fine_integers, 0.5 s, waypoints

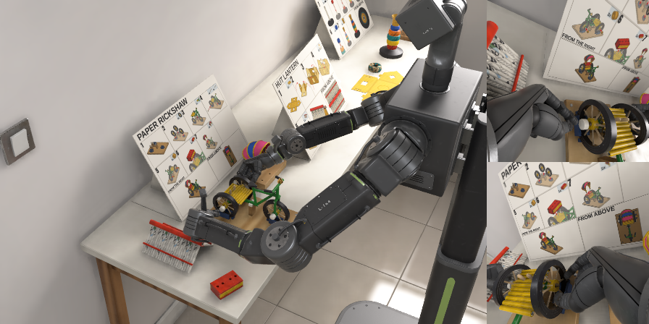R 544 32 835, -6 89 -44, 97 -5 -24, 15, tips 12 20 104, 13 59 105, 5 37 62, -8 34 55, -19 34 49. L 549 194 834, -24 -89 -39, -85 0 53, 0, tips 8 -39 101, 17 -39 105, 5 -37 58, -9 -35 51, -18 -33 46. Base. Camera -133 1268 1984, 39 -70 -60, -88 -48 0
54417,3235,83481,-16426,-13410,-7591,1548,1224,1974,10417,1260,5903,10532,514,3661,6222,-832,3429,5502,-1851,3367,4917,54906,19356,83426,16397,-11492,4440,0,820,-3941,10150,1741,-3949,10462,524,-3661,5766,-874,-3478,5126,-1820,-3320,4602,0,0,0

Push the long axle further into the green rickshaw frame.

54380,1591,83403,-16426,-13407,-7589,1490,1224,2077,10416,1259,5915,10518,530,3662,6243,-833,3431,5452,-1837,3368,4926,54893,17920,83438,16389,-11494,4440,14,980,-3881,10201,1733,-3946,10465,521,-3659,5818,-889,-3498,5130,-1793,-3317,4586,0,-6,-6
